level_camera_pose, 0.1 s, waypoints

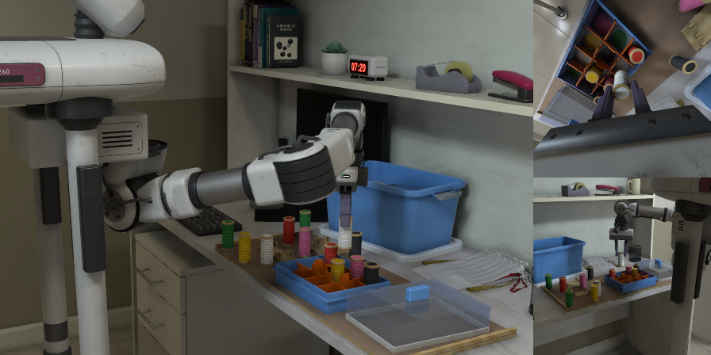R 176 421 1503, 1 100 0, 16 0 99, 30. Base. Camera 579, 0 22 98, 100 -1 0
R544605626501600500516500599030 B500500500

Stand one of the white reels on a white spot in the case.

R544610626501600500516500599027
